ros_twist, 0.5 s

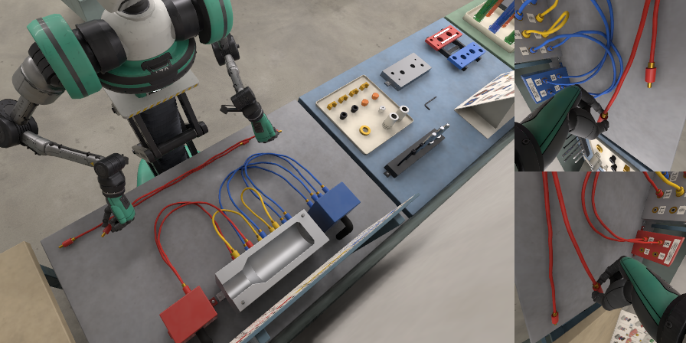R 310 -344 96, 0 -75 -66, 77 42 -48, 4, tips 15 34 124, 16 61 126, 7 45 63, -10 43 56, -22 42 51. L 315 292 97, -1 76 -65, -78 41 48, 5, tips 15 -32 124, 16 -60 126, 6 -45 63, -10 -43 56, -22 -42 51. Base. Camera 752 -238 1068, -31 35 -89, 60 79 10

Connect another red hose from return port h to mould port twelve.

right_twist: {linear: {x: 0.097, y: -0.041, z: 0.074}, angular: {x: 0.32, y: -0.34, z: 0.53}}
right_gripper: {position: 0.000}
right_thumb: {thumb_x: -0.001, thumb_y: -0.006, thumb_z: 0.002}
right_index: {index_x: -0.002, index_y: 0.004, index_z: 0.002}
right_middle: {middle_x: 0.000, middle_y: 0.000, middle_z: 0.000}
right_ring: {ring_x: 0.000, ring_y: 0.000, ring_z: 0.000}
right_little: {little_x: 0.000, little_y: 0.000, little_z: 0.000}
left_twist: {linear: {x: 0.097, y: -0.175, z: 0.078}, angular: {x: -0.16, y: -0.17, z: -0.54}}
left_gripper: {position: 0.000}
left_thumb: {thumb_x: -0.001, thumb_y: -0.005, thumb_z: -0.002}
left_index: {index_x: 0.001, index_y: 0.005, index_z: -0.001}
left_middle: {middle_x: 0.000, middle_y: 0.000, middle_z: 0.000}
left_ring: {ring_x: 0.000, ring_y: 0.000, ring_z: 0.000}
left_little: {little_x: 0.000, little_y: 0.000, little_z: 0.000}
cmd_vel: {linear: {x: 0.000, y: 0.000}, angular: {z: 0.000}}
